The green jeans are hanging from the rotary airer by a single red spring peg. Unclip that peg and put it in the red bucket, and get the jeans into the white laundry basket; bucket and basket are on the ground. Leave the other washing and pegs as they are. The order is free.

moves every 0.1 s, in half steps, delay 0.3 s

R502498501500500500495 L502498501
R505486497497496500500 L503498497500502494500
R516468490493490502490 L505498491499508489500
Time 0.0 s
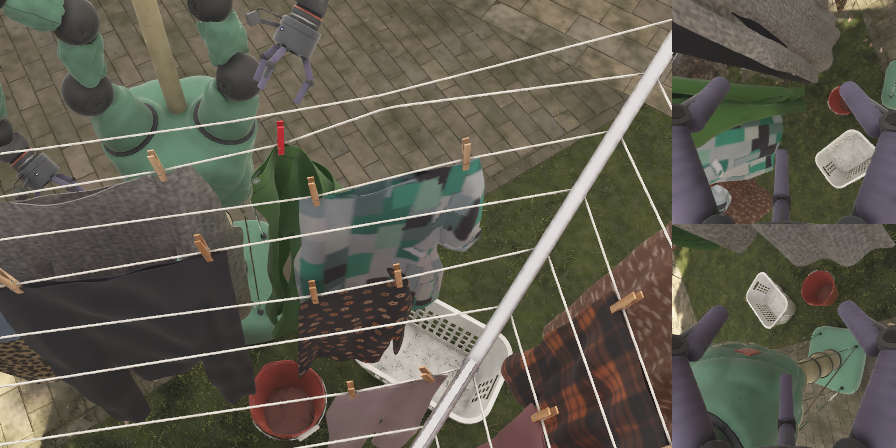C562 R351831434563564457430524433102e333712489 L474744454456563436439532573102e432709547

R528444479486482501500 L507500482500514479500
R542420473482476500491 L512502474499520470500
R551404468477472502500 L514504465499522462500
R556394466476468500495 L515502461498524459500
R557390470475468502500 L511502459497524458500
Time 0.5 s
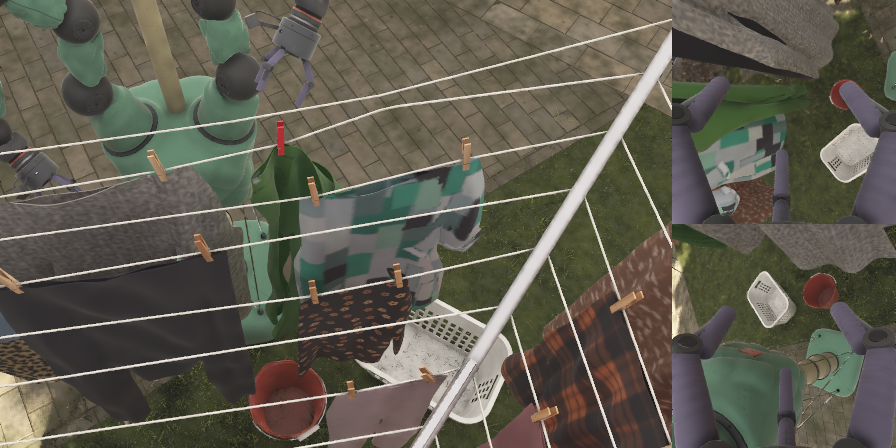C562 R354824431566562458435520427087e337710492 L474744452458567439448537576102e439710551

R556390472473468501495 L506500460495524456500
R553390475473468501500 L501500462495522456500
R554388478474468499495 L499498465494522455500
R552388479474470499500 L496496468492522457500
R554388483474470499496 L495496472491520455500
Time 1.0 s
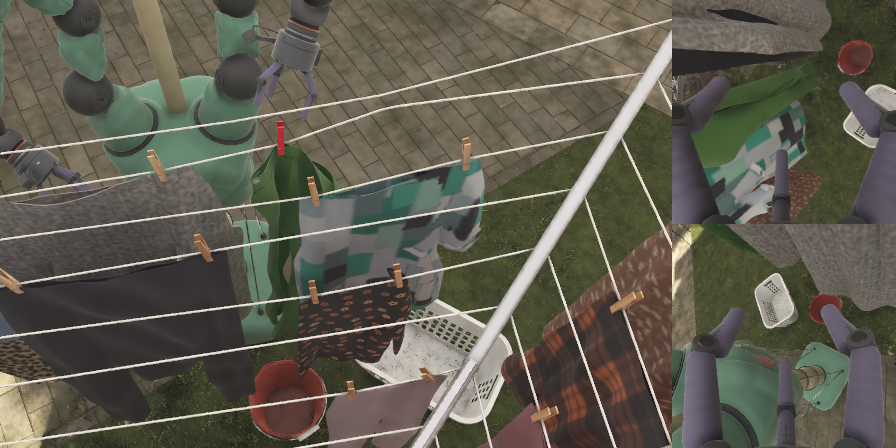C562 R365803425574557463453505412077e342707505 L477745444470577444474550583102e459713556

R553388485473470501500 L493494478490520457500
R553388488473470501495 L492492482490520457500
R553388490473472501500 L492492485488520456500
R553388493474472499495 L492492488488518456500
R554386496474472499500 L492492488485518456500
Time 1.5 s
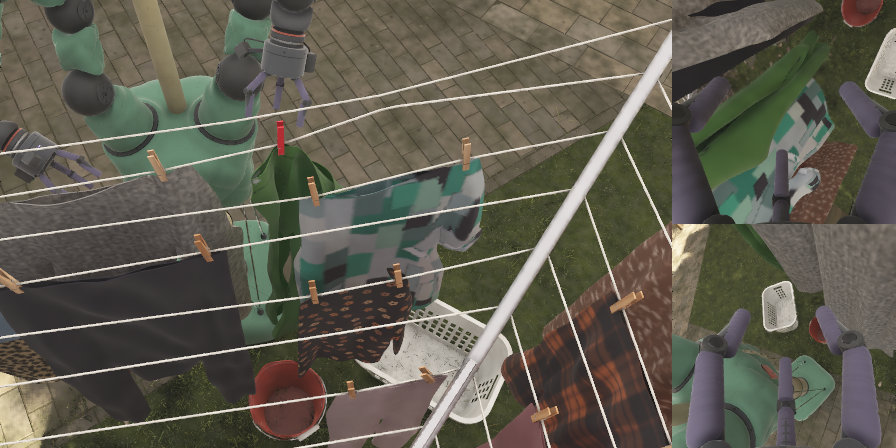C562 R376781421580552470473488405063e339708515 L476745438486581443504558581102e475718556

R552386498474472499496 L491490489485518456500
R554388499473474501500 L489492491485518456500
R552388500473474501496 L489492491485516456500
R554388502474474499500 L487492491484516457500
R554388504474474499500 L487492491484516457500
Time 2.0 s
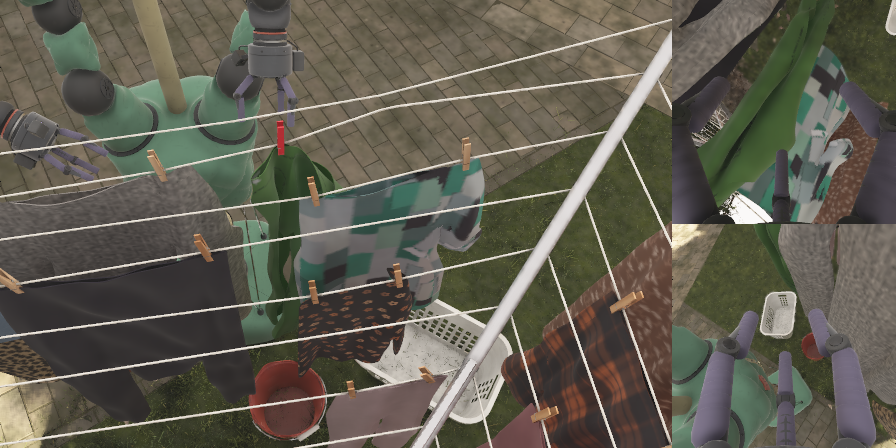C562 R387759420585548478492470405054e331709518 L474744435503577436533559573102e487723555

R556390506474474499500 L485490490484516457500
R556390506474474499500 L484490488485516456500
R556392506474476499500 L482488487484516457500
R556394506474476499500 L481490486483514456500
R557396504474476499500 L479490487483514456500
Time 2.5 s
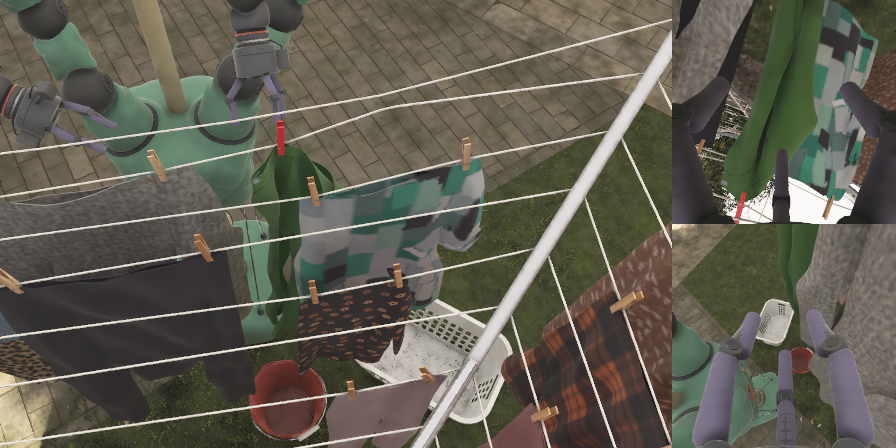C562 R399737420588545485509454412050e323710514 L472742433517567427558553562102e498728551

R558398503474476499500 L478490486483512456500
R561400500476478498500 L475486486483512456500
R562402498476478498500 L473488485483512456500
R565404495476480498500 L471486485480512456500
R566408494474480499500 L469488487480512456500
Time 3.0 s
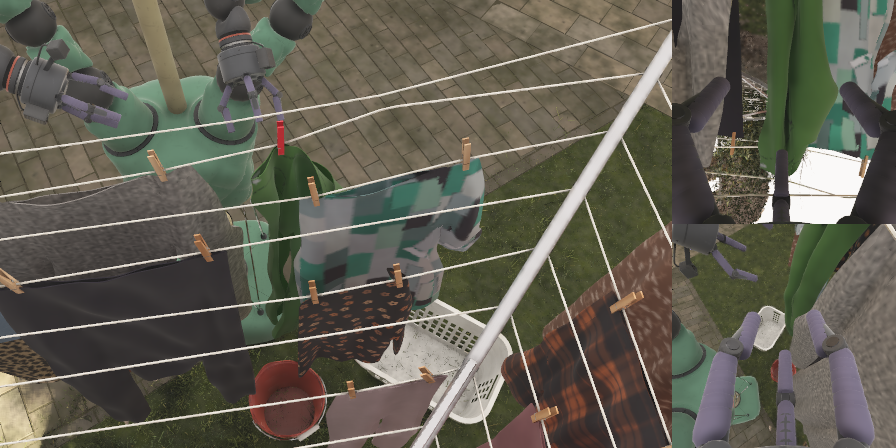C562 R412714421590544493524438425050e321708503 L467740430529549418579536549102e505730544

R569412491474480499500 L468488488480512456500
R570414486474480499500 L465486491480512456500
R567424484477482499500 L467488493483510459500
R558436484481486497500 L470488495485508466500
R540456490487490497500 L479492497490506475500
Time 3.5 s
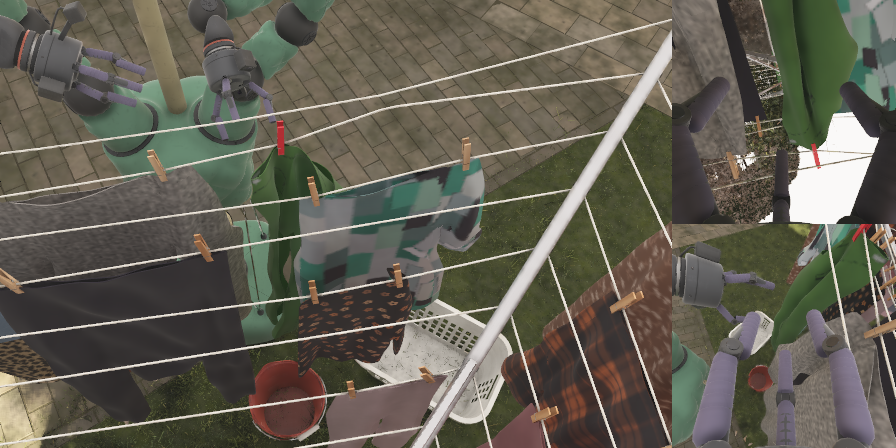C562 R424698419590543498533427440050e327704489 L462739427534529410590518540102e507729538

hold
hold
hold
R497496503500500500500
R499498502
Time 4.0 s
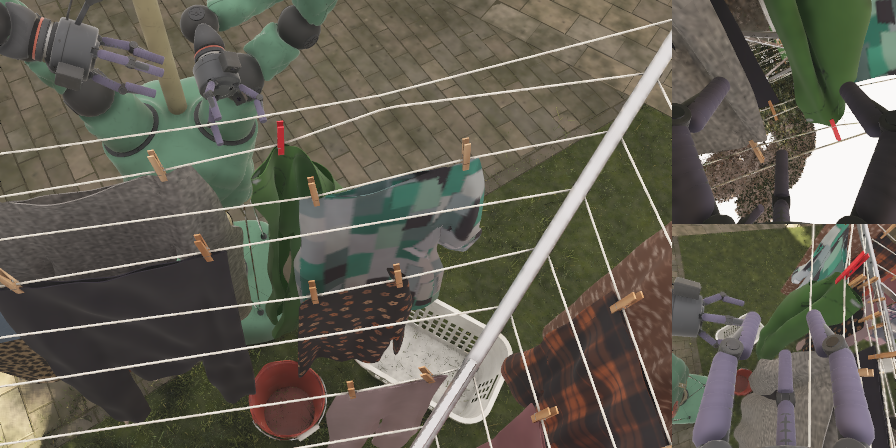C562 R433690416591542500536422449050e333702481 L458738425534517407593505535102e507728535

hold
hold
hold
R495496506 L498496506
R495494506 L496494507
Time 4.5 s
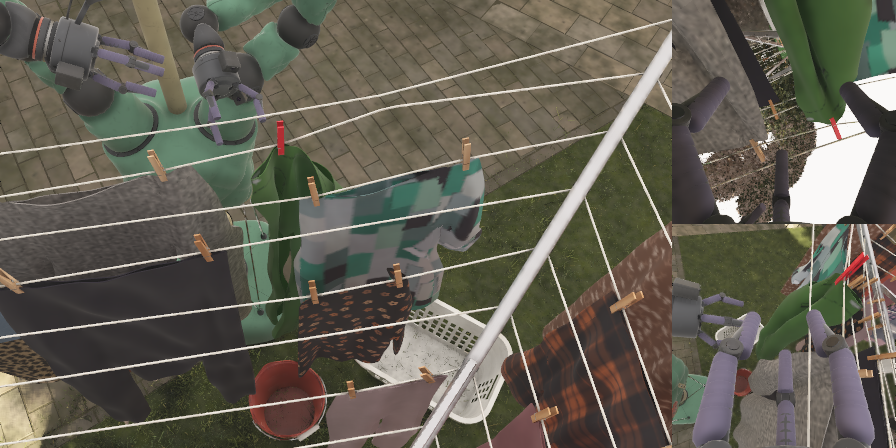C562 R433690416591542500536422449050e333702481 L458738425534517407594505535102e507728535

R495494506
hold
hold
hold
R499488504e500492500 L497488503e500488500
R499472504e500476500 L497472503e500472500
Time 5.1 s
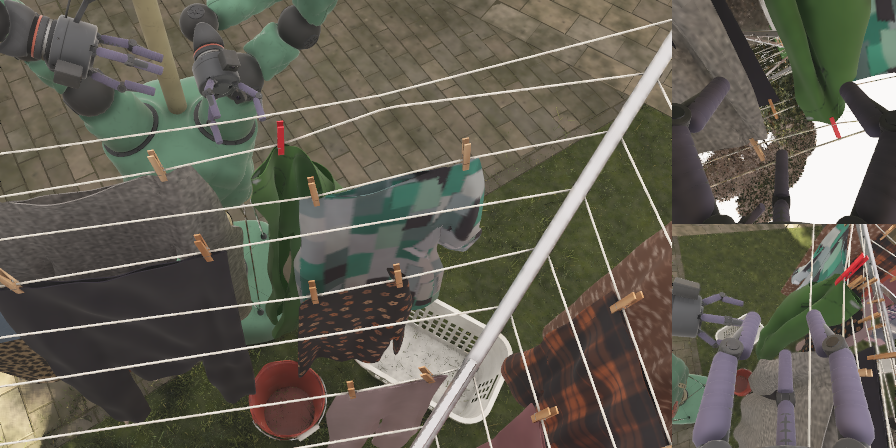C562 R432689416591542500536422449050e333702481 L458737426534517407594505535102e507728534

R497452503e501460498 L497452503e500456500
R497440503e501448498 L499440502e500448500
R497436503e503448497 L499436502e500446500
R497442503e501450498 L497442503e500448500
R497454503e497450503 L497454503e499450502
hold
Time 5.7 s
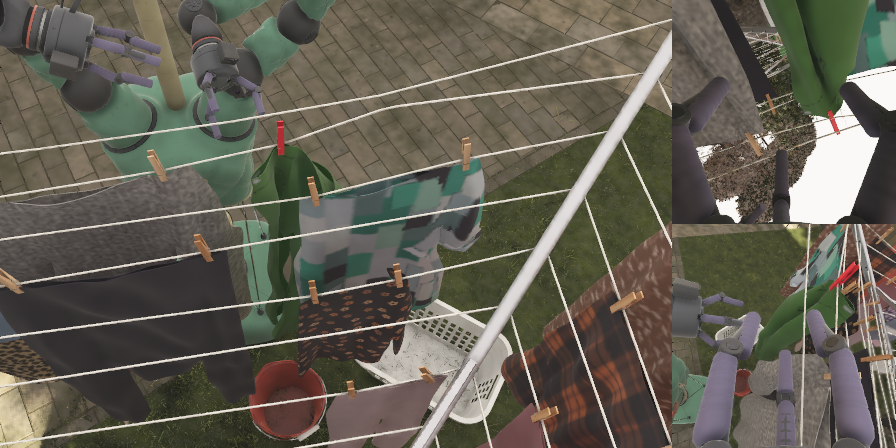C562 R432681416591542500536422449050e333695481 L458729426534517407594505535102e507721534

hold
hold
hold
R518494489493496502500 L510500479498500499500
R539494473485490503500 L519504453497500497500
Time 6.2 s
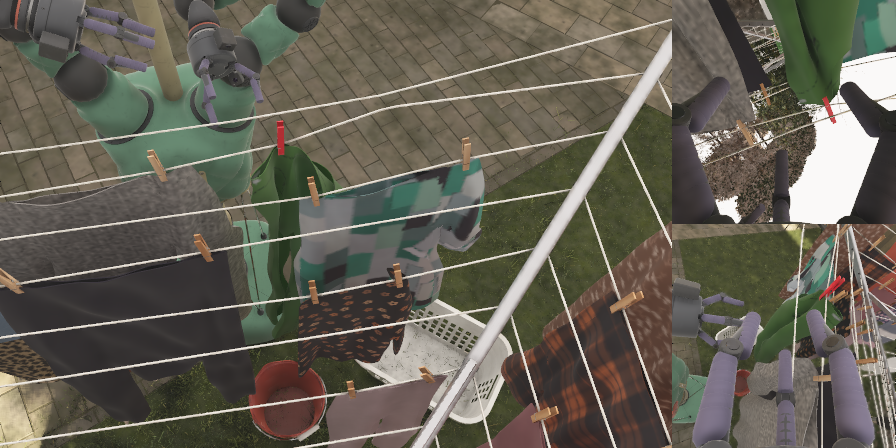C562 R432676417591542500536422449050e333689481 L458724426534517407594505535102e507714534

R568492455475482505500 L534510421495500493500
R586492440469476505500 L543514397494502492500
R601494431466472505500 L551518380495502490500
R607498428464472506500 L554518373497502492500
R608502430461472503500 L551516373497502495500
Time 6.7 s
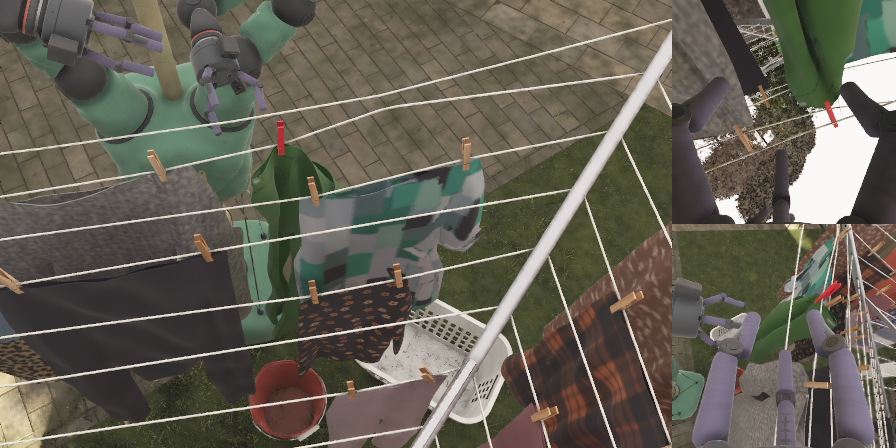C562 R439675412590544502541419458050e342688472 L461724418534515407594504535102e498709538

R606506433459472502500 L548510380
R603510438457474500500 L539506396497502497500
R601512444459474499500 L532502414
R585514457464478498500 L524500436
R564512468473484498500 L516496453
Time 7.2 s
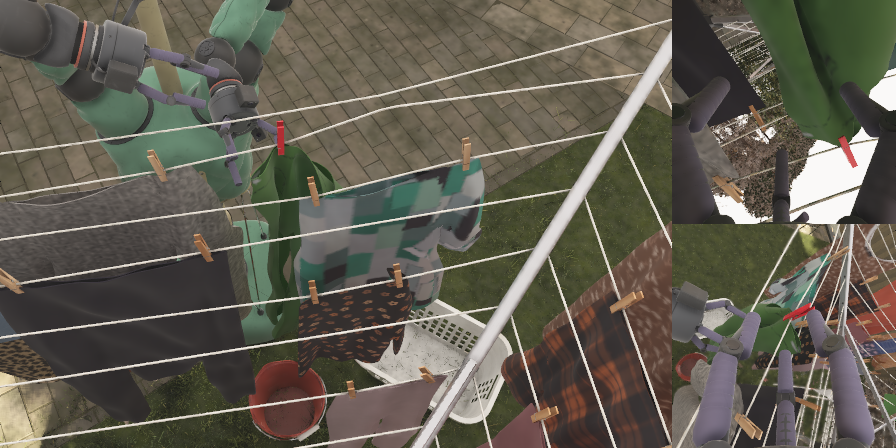C562 R463676395587549508550413493050e367693451 L473728390534511407594501534102e482699526

R536508483483492498500 L508496472500500500500
hold
hold
R493496505498500499500 L495494503500500500490
L497496503500500500460
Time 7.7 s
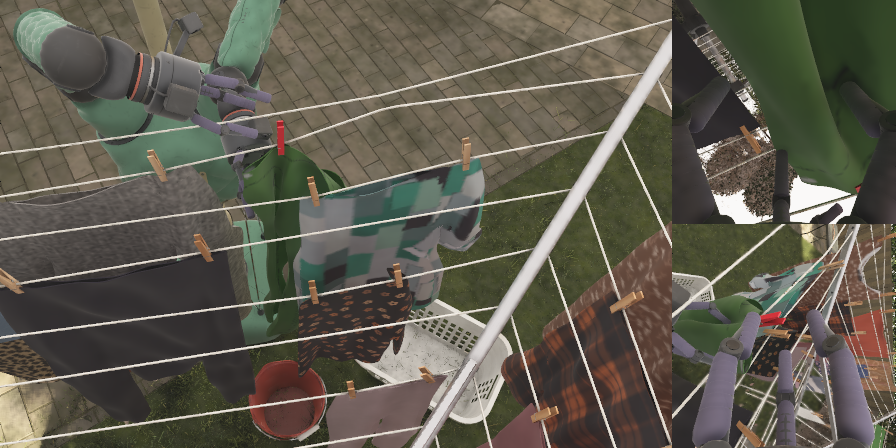C562 R476679388586550508549414514050e384701441 L477729380534511406594500534102e480697518

L499496502500500500490
L499498502500500500490
L496496502500500500490
L495496503500500500490
L495496503500500500490
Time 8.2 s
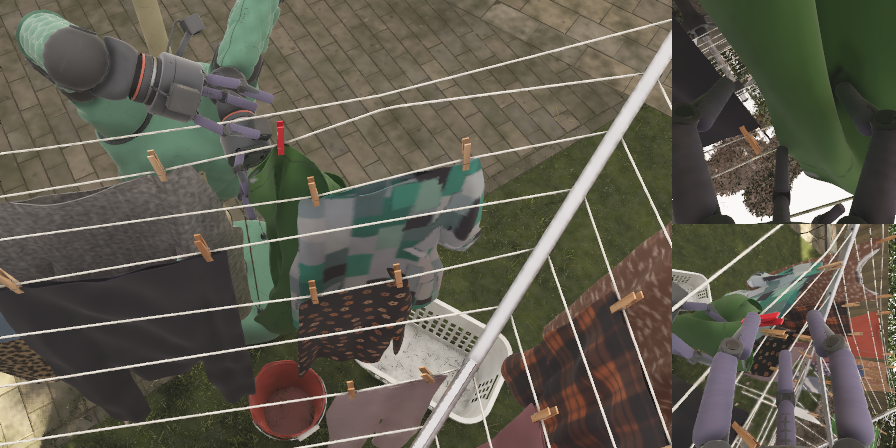C562 R476678388586550508549414515050e384702441 L477728380534511407594500534070e480697517

L495498503500500500490
L496498502500500500490
L496498502500500500490
L496498502498500499490
L497496503498500499490
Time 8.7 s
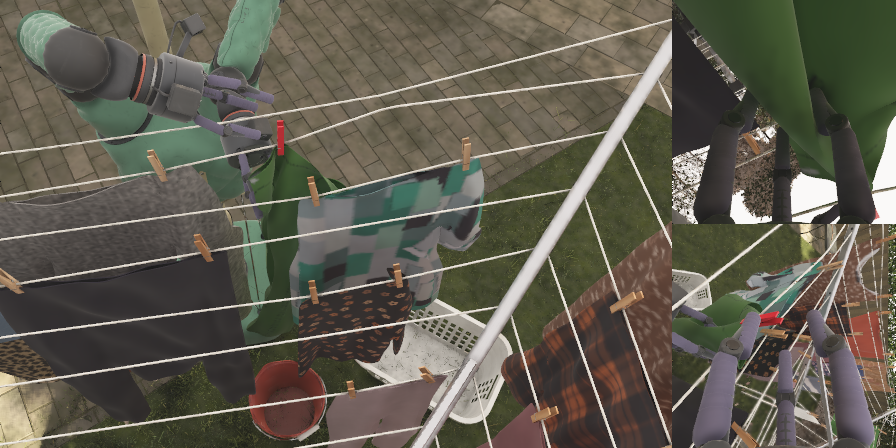C562 R476678389586550508549414515050e384701441 L477728380534511407594501534044e480697517

L497496503500500500490
R496496505 L497496503500500500490
L496496502500500500490
L496496502500500500490
L496496502500500500492
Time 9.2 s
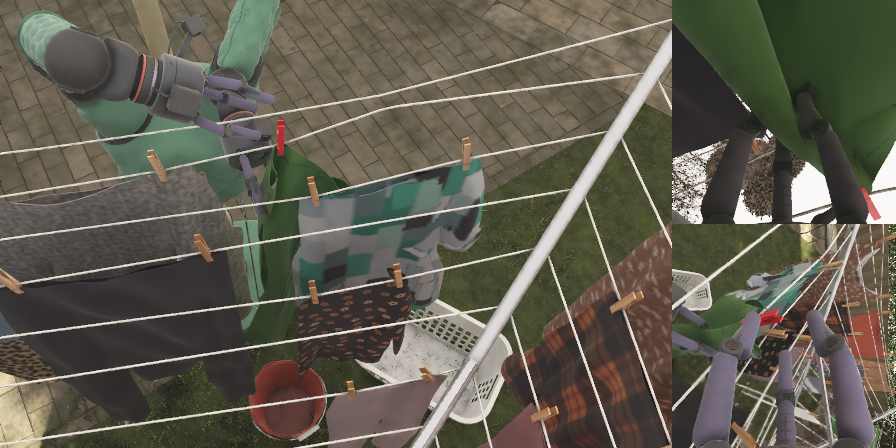C562 R476678388586550508549414515050e384702441 L477728380534510407594500534021e480697517

L495496503500500500494
L495498503501500498494
L493498502501500498495
L493498502500500500495
hold
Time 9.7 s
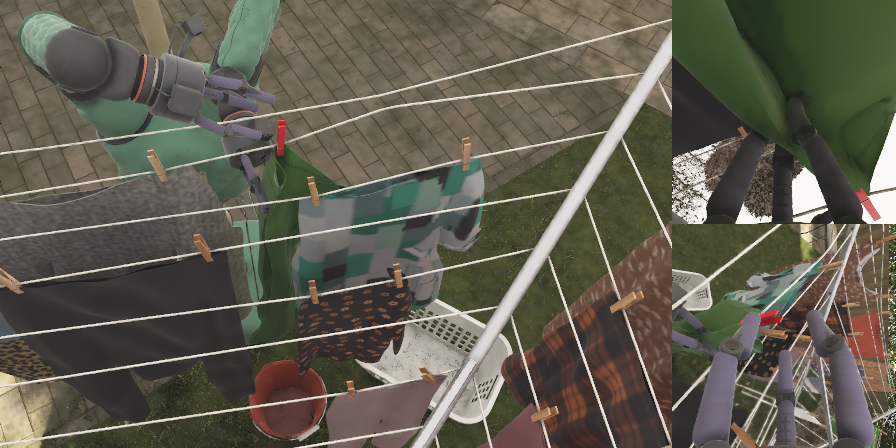C562 R476678388586550508549414515050e384702441 L477728380534511407594501534010e480697517

hold
hold
hold
hold
hold
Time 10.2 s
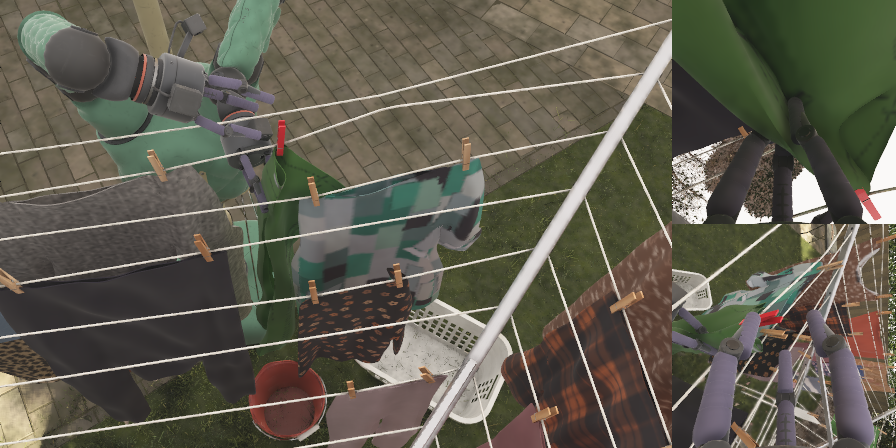C562 R476678388586550508549414515050e384702441 L477728380534511407594501534010e480697517

hold
hold
hold
R493496502
hold
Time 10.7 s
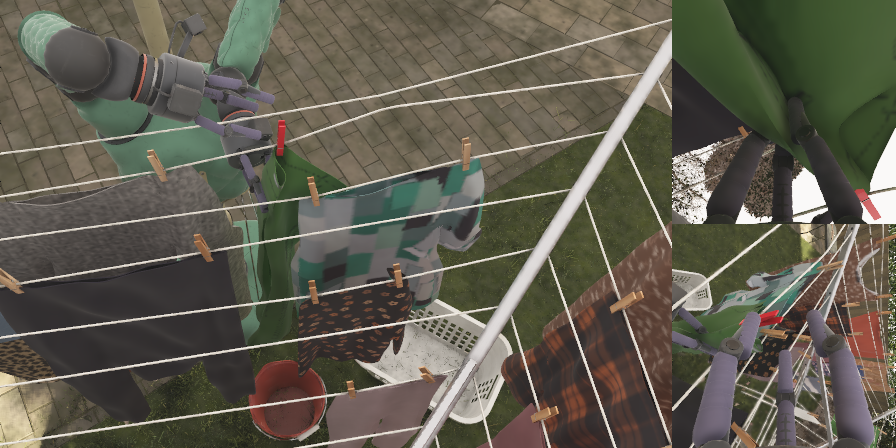C562 R476678388586550508549414515050e384702441 L477728380534511407594501534010e480697517

hold
hold
R495498503
hold
hold
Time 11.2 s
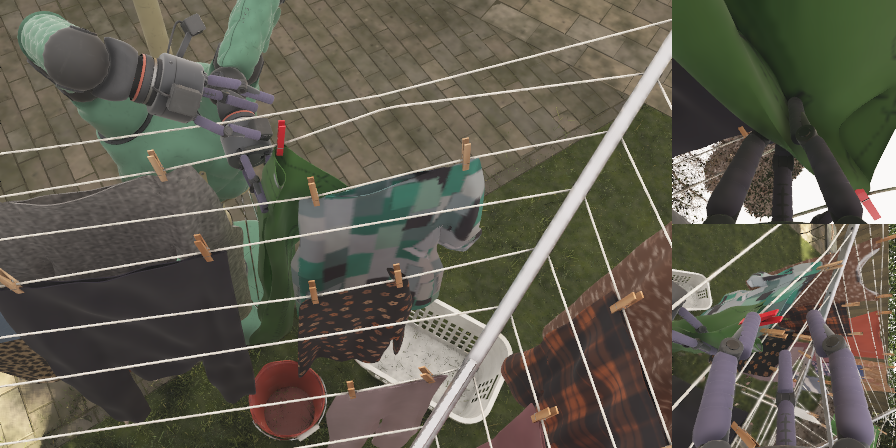C562 R476678388586550508549414515050e384702440 L477728380534511407594501534010e480697517

hold
hold
hold
hold
hold
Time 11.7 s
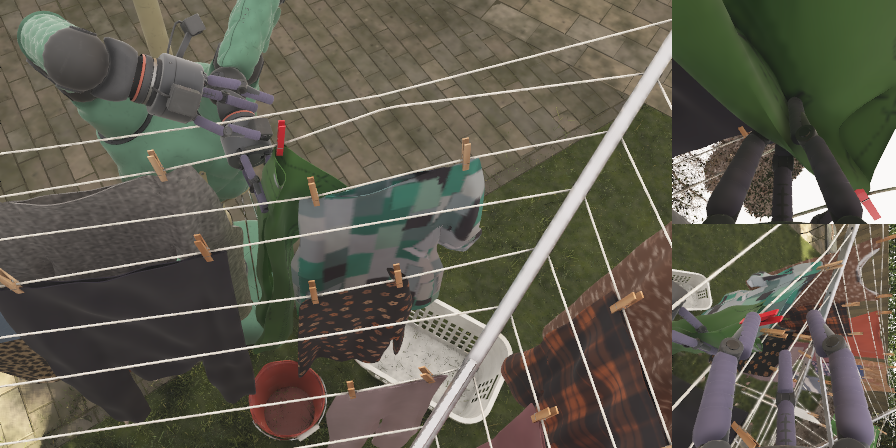C562 R476678388586550508549414515050e384702440 L477728380534511407594501534010e480697517

R505504504503498497497
R517512504505496494495
R533526505508496491500
R544534504509496489500
R543532505508496491500
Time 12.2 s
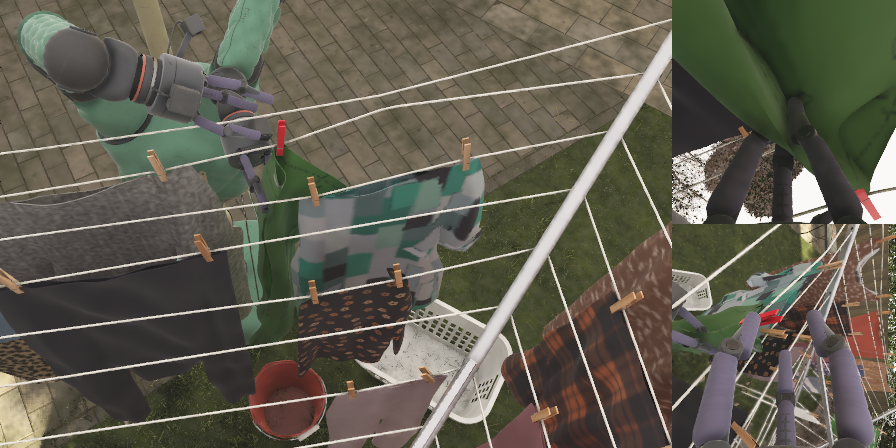C562 R476679388587549508548413514050e384702440 L477728380534511407594501534010e480697517

R536526507
R520514507
R509506505
hold
hold
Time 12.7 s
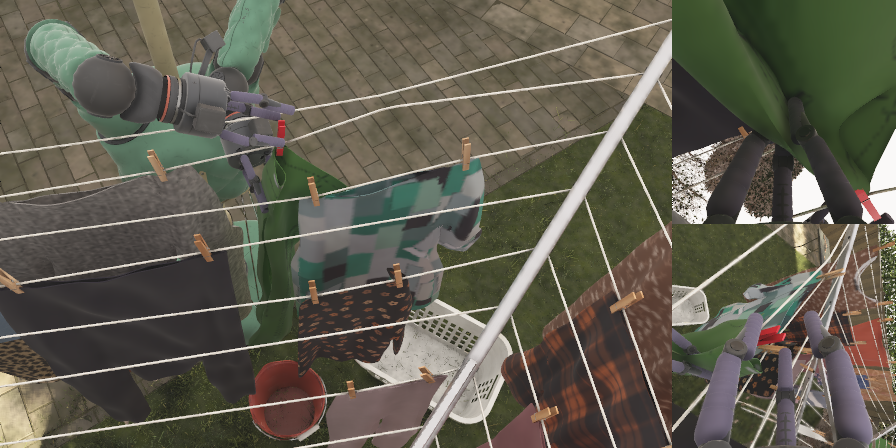C562 R485685389589544513543410511045e384702441 L477728380534511407594501534010e480697517

hold
hold
hold
R496498505498500499495
R498498506496498499500
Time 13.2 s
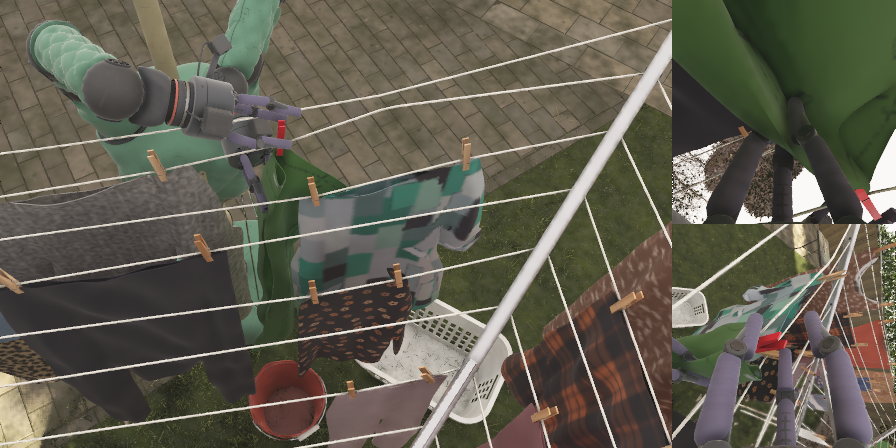C562 R486686389589544513543410511045e385702441 L477728380534511407594501534010e480697517

R499500507494498498500
R500500506493498499500
R500500506
hold
hold
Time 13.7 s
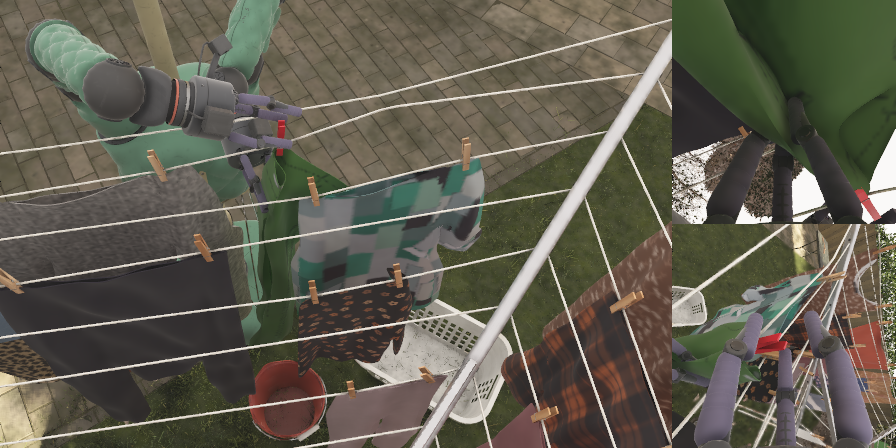C562 R486686389589544513542410513042e384702441 L477728380534511407594501534010e480697517

R495496503500500500460
hold
hold
hold
L497492503498500499500
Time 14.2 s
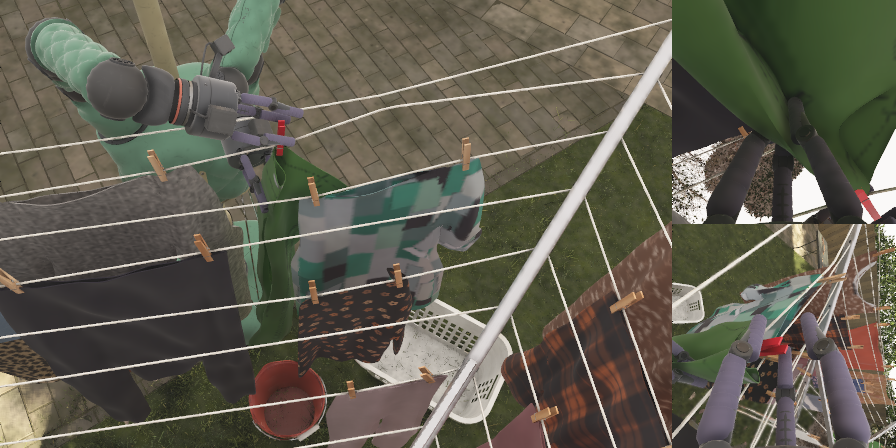C562 R487686390589544513542411515016e384702441 L477728380534511407594501534010e480697517

L499492504
hold
hold
hold
hold
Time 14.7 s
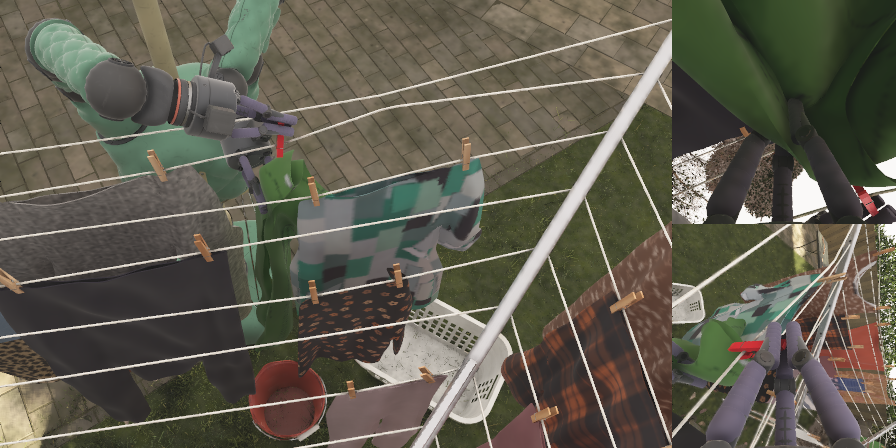C562 R487686389589544513542411515007e384702441 L476729380534511407594500534010e480697517

hold
hold
hold
hold
hold
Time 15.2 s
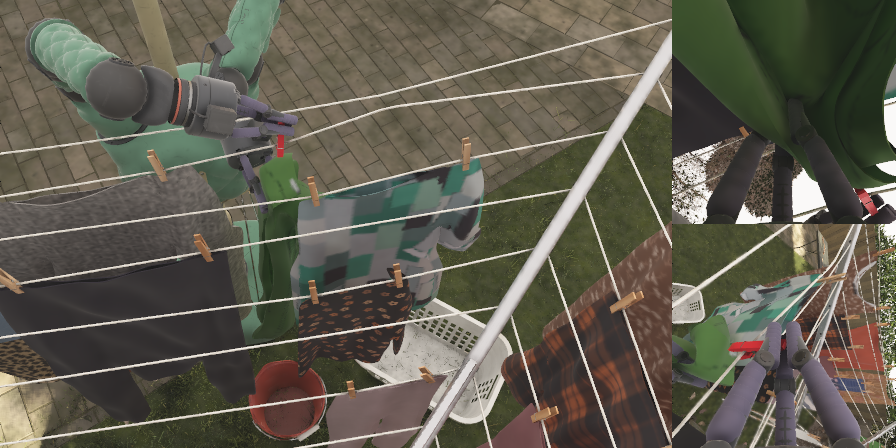C562 R487686389589544513542411515007e384702441 L477728380534511407594500534010e480697517

hold
hold
hold
hold
hold
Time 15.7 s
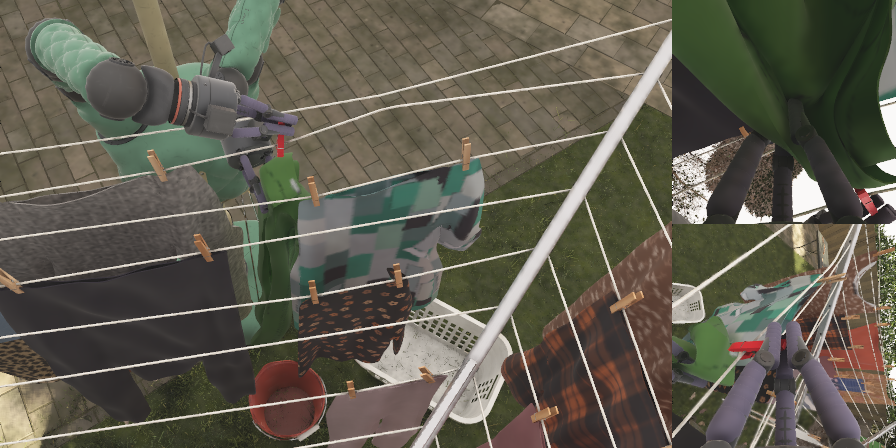C562 R487686390589544513542411515007e384702441 L477728380534511407594500534010e480697517

hold
hold
hold
hold
hold
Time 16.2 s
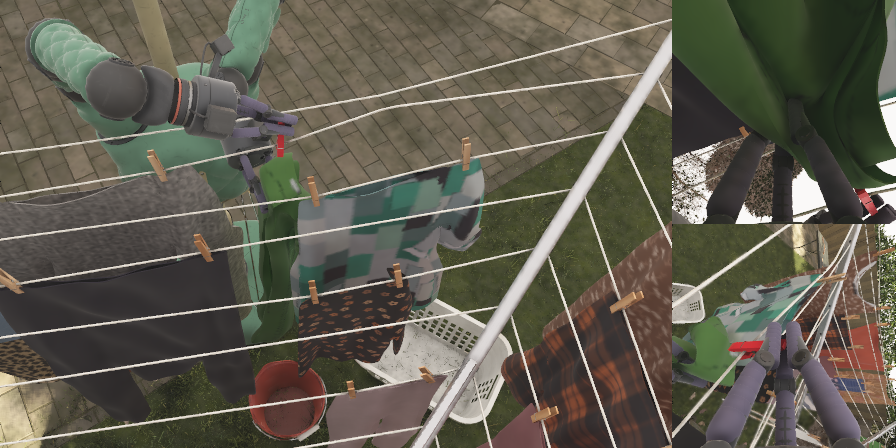C562 R487686389589544513542411515007e384702441 L477728380534511407594500534010e480697517

hold
hold
hold
hold
hold
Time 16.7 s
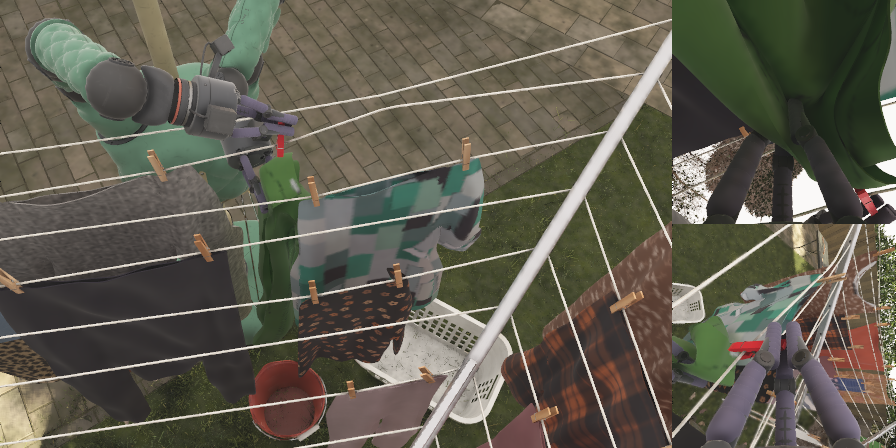C562 R487686389589544513542411515007e384702441 L477728380534511407594500534010e480697517

hold
hold
hold
hold
hold
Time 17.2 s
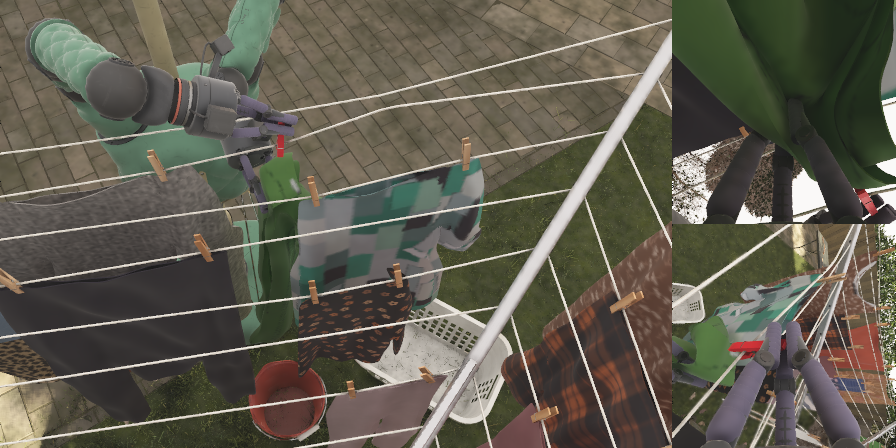C562 R487686389589544513542411515007e384702441 L477728380534511407594500534010e480697517

hold
hold
hold
hold
hold
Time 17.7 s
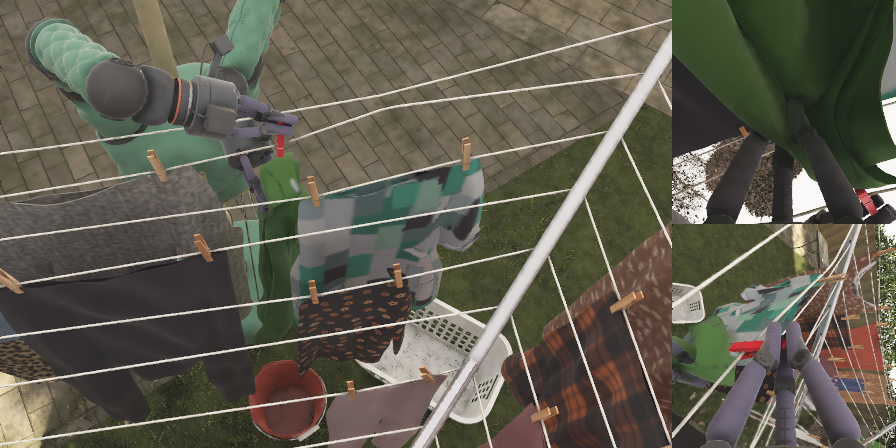C562 R487686389589544513542411515007e384702441 L477728380534511407594500534010e480697517

hold
hold
hold
hold
hold
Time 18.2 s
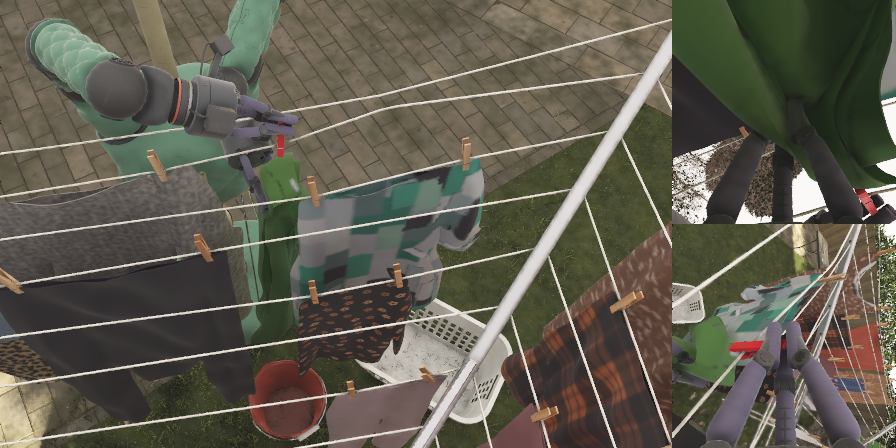C562 R487686389589544513542411515007e384702441 L477728380534511407594500534010e480697517

hold
hold
hold
hold
hold
hold
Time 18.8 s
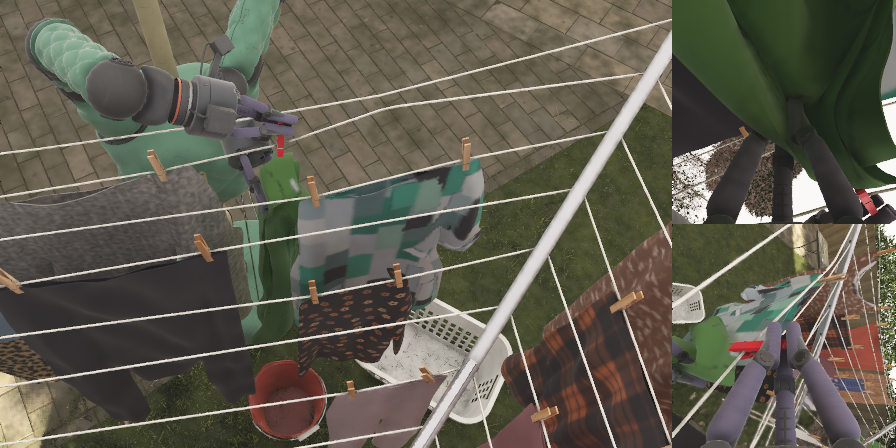C562 R487686389589544513542411515007e384702441 L477728380534511407594500534010e480697517

hold
hold
hold
hold
hold
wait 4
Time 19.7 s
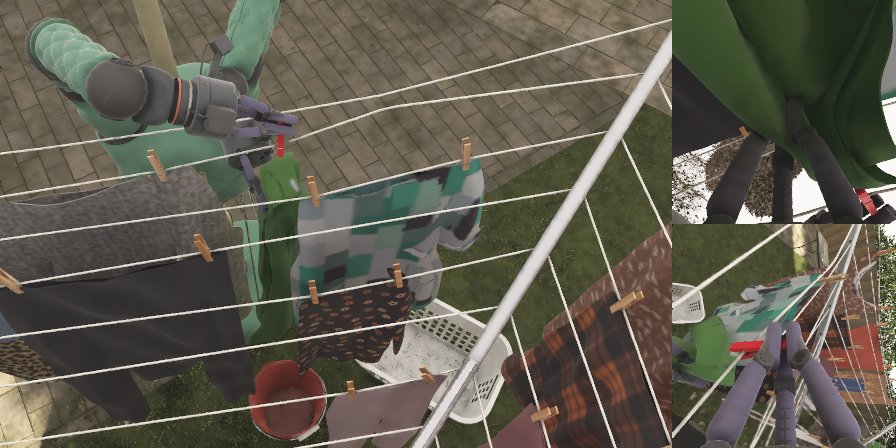C562 R487686389589544513542411515007e384702441 L477728380534511407594500534010e480697517

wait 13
R495494503501500498500
R495488503503502500500
R493478502503502497500
R493470505502500494500
R492464506501500493500
R491458508502498491500
R488448514503500487500
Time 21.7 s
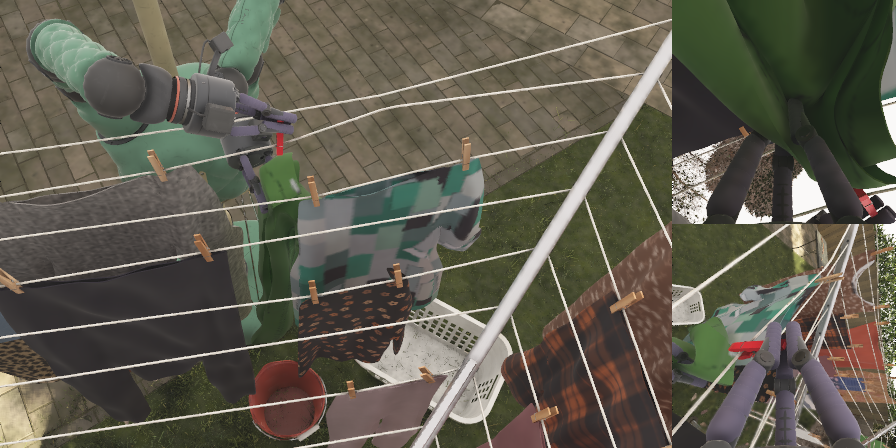C562 R486683389590542513541410513007e385702441 L477728380534511407594500534010e480697517

R487440521505500485500 L501498508
R481444537 L531514532507492504500
R476462553504504498500 L561530561515484507500
R473488569503506508500 L586544584521478513500
R469510579503508518500 L597550596522476514500
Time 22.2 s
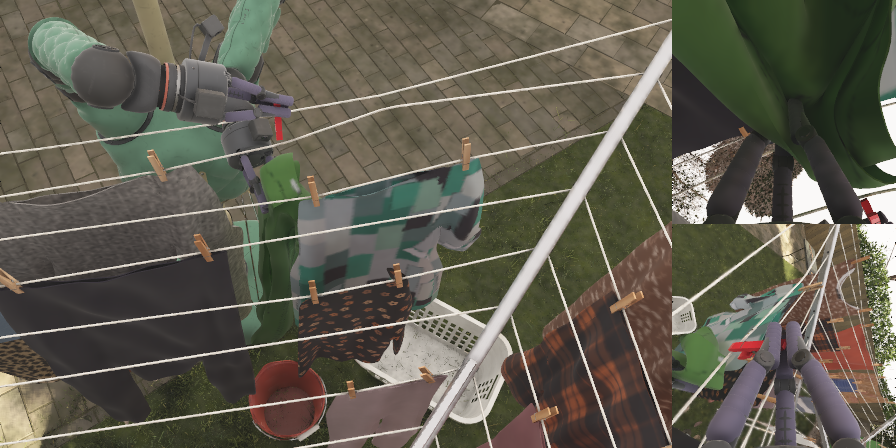C562 R485673392593535514534407511007e385702441 L479730382536513407593501536010e480697519

R468532583502508523500 L598554600524474515500
R466548579502510525500 L598556598524472515500
R464564575499510526500 L599556593525470517500
R463580574499512526500 L600556592525468517500
R461598572499512526500 L604554584525468517500
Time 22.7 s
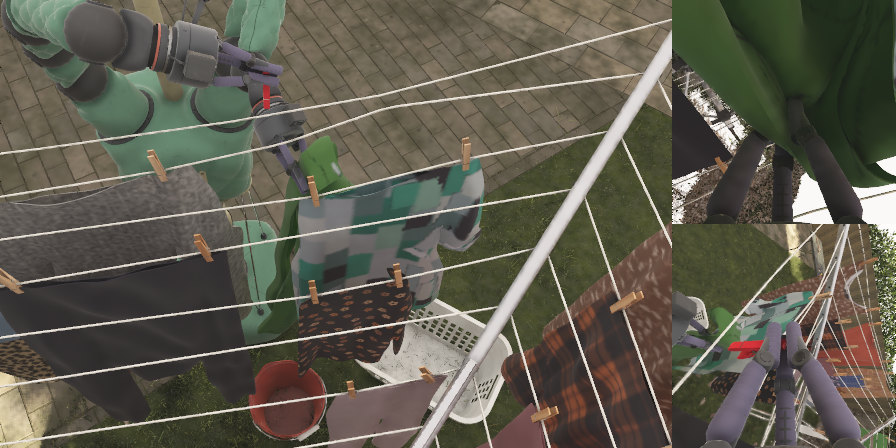C562 R479678408588546509545411507007e372692455 L499741401548530418586503551010e478698533

R463612571499514526500 L606550576525468517500
R463624561499514526500 L608544561524470515500
R467632551499514523500 L608542546522472514500
R470638538499512520500 L609538533519474514500
R473642532498512517500 L610534523516476512500
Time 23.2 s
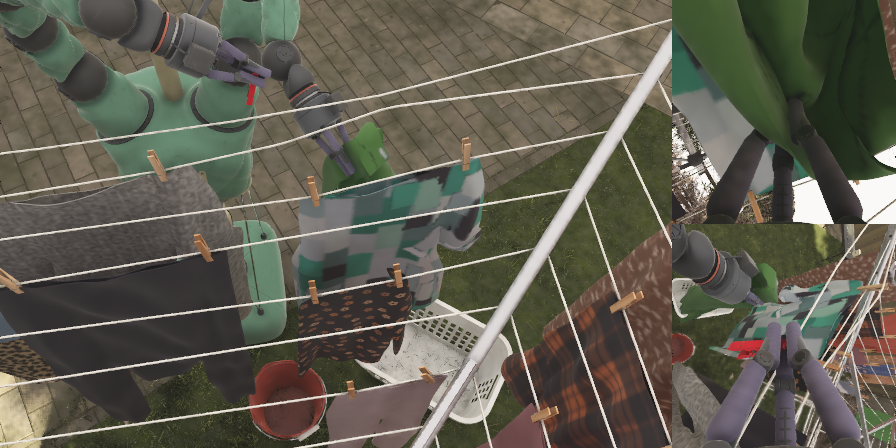C562 R473697420581559502559419503007e357688468 L519751415558547433574503567009e471696538

R472642523500512516500 L612530517515476510500
R472642518498514514500 L612528514513478509500
R472642511498514511500 L613526513512478508500
R473642503499514510500 L611526512509480508500
R471642496501516508500 L611526512508482507500
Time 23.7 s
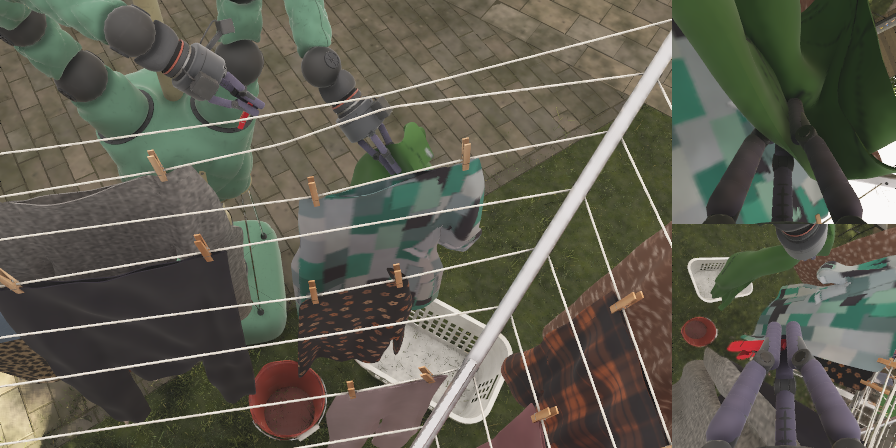C562 R468729426572569493569428497007e349689475 L544760420563560451561500579009e471691525

R470642492499516507500 L613524510507482504500
R469642490499516507500 L613524510507484504500
R468642488499516504500 L611522512506484502500
R466642487499516504500 L611522512506484502500
R465640486499516504500 L610524513504484501500
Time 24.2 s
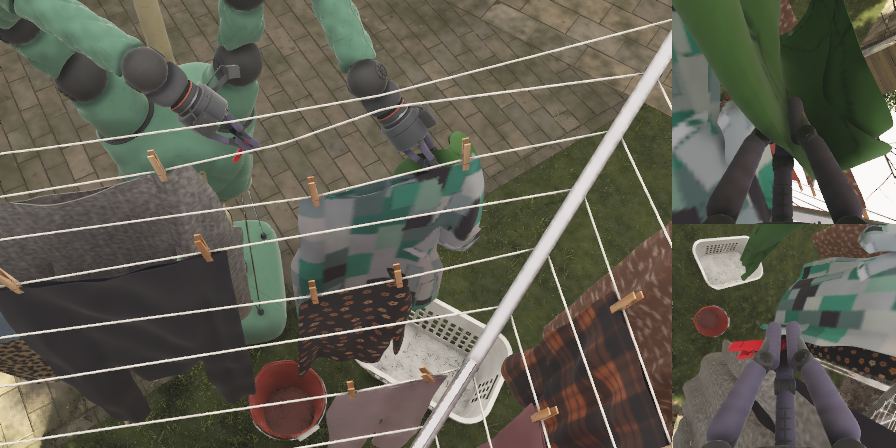C562 R464755425568572487572431491007e348692475 L565765422565565461552498585009e479690511

R464638487499516504500 L613526513504484501500
R464638487499516504500 L613526513504484501500
R459640489499516504500 L613528510504486501500
R458638488499516504500 L613528507503486500500
R454636489500514503500 L611530500503488500500
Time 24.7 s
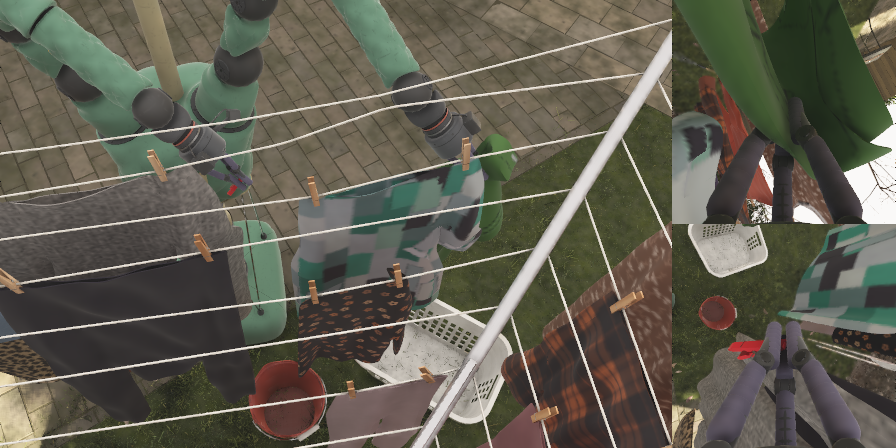C562 R457787421563574478572433482007e352696471 L590772424568568472542496591009e491695500

R454632489500514503500 L607528495501488498500
R457616489500514503500 L593526487501490498500
R461596490 L574522485
R470560492499508502500 L546512487
hold
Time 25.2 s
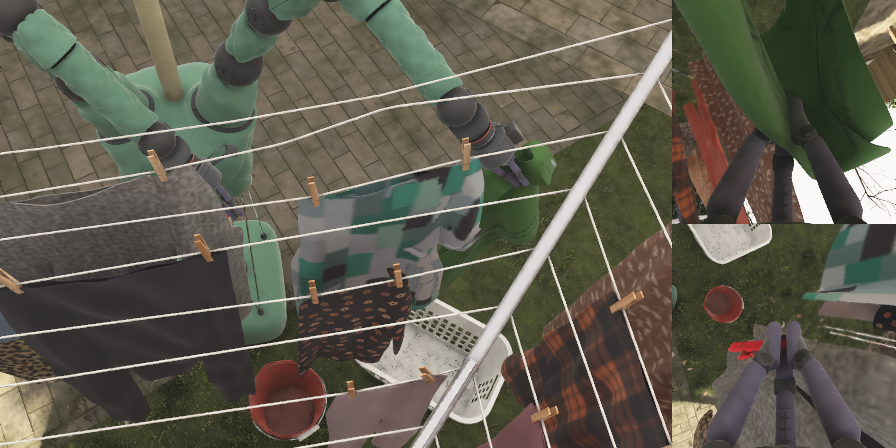C562 R449814418559576473572435475007e359702462 L612778424569569478535495594009e505704490

L506496500
R495500503
hold
R499498502 L497496500500498500500
hold
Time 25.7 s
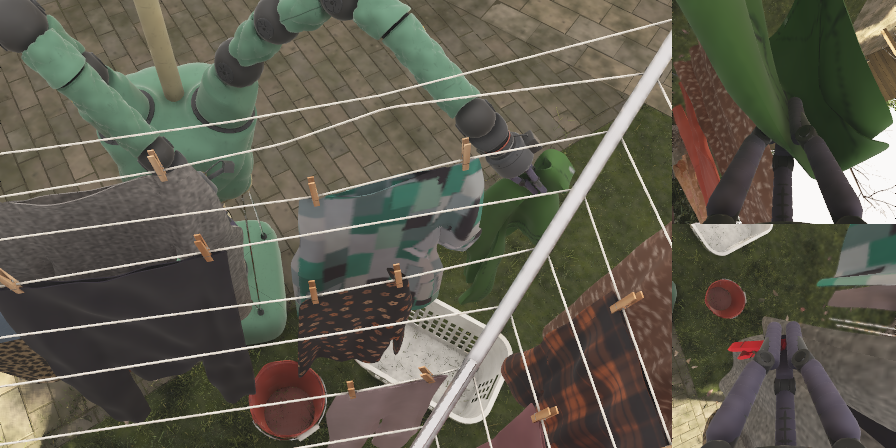C562 R447820418558576471571435473007e361705459 L617780422570568479534495594009e509708486

L496494502
hold
hold
hold
L495492503
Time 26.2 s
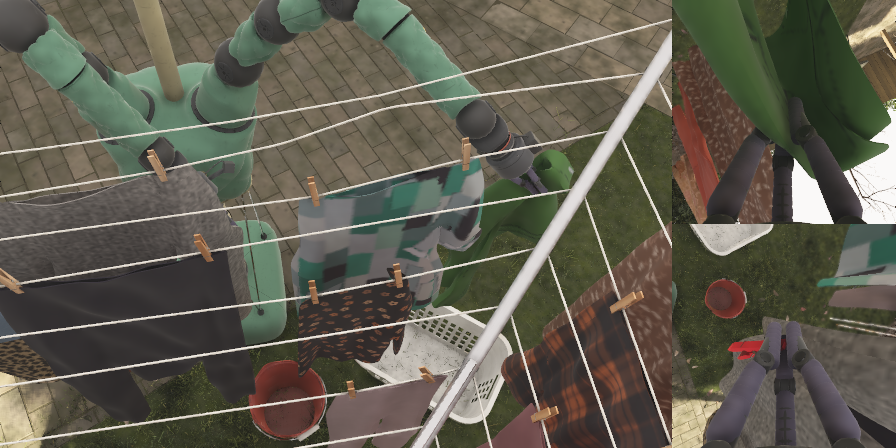C562 R447820418558576471571435473007e361705458 L617780422570568479533495594009e509708486

L495490503
hold
hold
L495494503
hold
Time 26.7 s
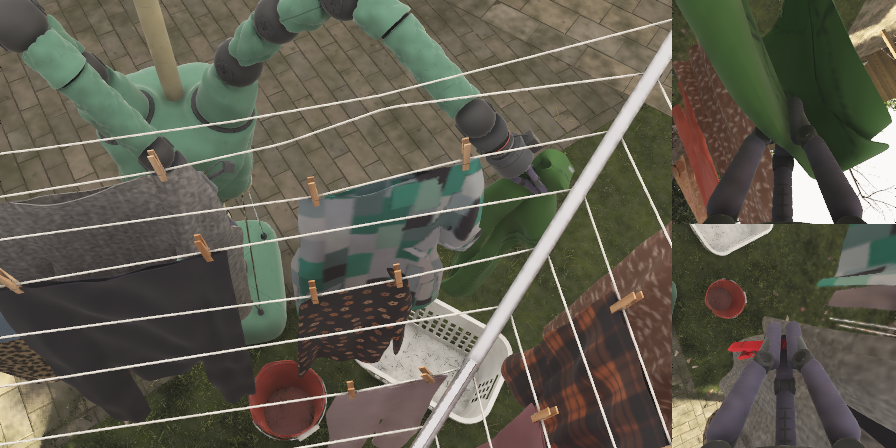C562 R447820418558576471571435473007e361705458 L617779422570568479533495594009e509708486

hold
hold
R496498502 L496496502
R496504502e505506494 L496500502e505506497
R496512502e505512494 L495508503e505512497
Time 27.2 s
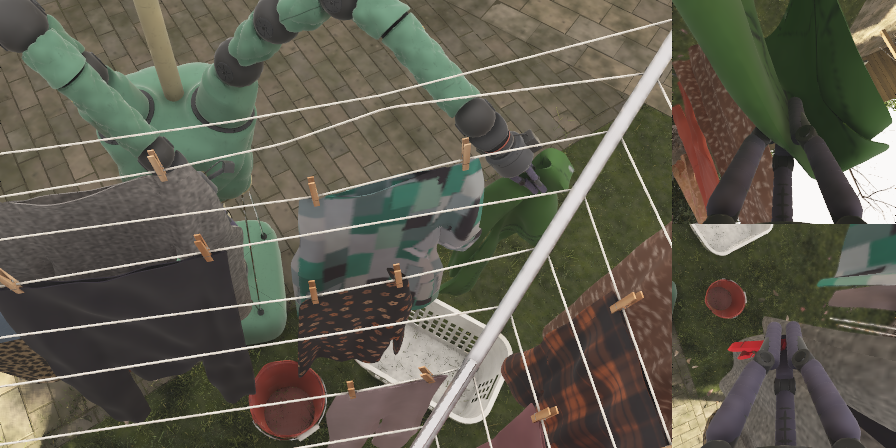C562 R447820418558576471571435473007e361705458 L617779422570568479533495594009e509708486

R497520503e505522494 L495518503e504524498
R497528503e504532495 L496528502e503534497
R497536503e503542497 L496534502e503544497
R496544502e501550498 L496542502e503552497
R496552502e503558497 L495550503e503560497
